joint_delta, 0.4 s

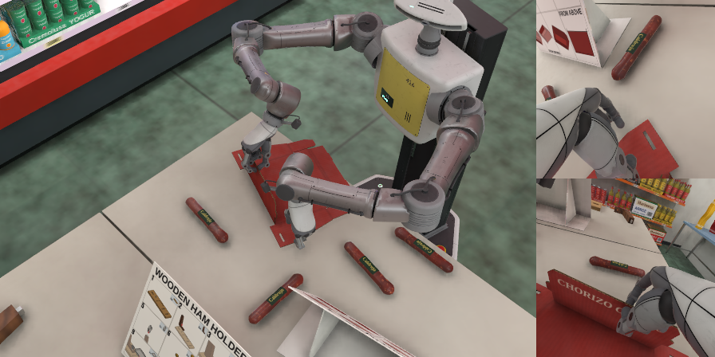R joints 78 46 -57 107 -123 84 -93, 613 -31 87, 2 26 -97, 99 -15 -2, 0, tips 21 56 118, 20 71 122, 7 48 68, -11 47 61. L joints 84 53 -75 86 -98 97 -49, 634 183 34, -4 -35 -94, -14 -92 35, 28, tips 15 -20 122, 16 -82 124, 7 -47 80, -11 -44 72. Torso joints 604. Base. Camera 1235 1050 1512, -33 -55 -76, -86 51 0

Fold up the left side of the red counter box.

R495496496496500496498500t502515491i502480491m500500500 L490479490473489494493499t500499501i500500500m500500500r500500500 B500500500
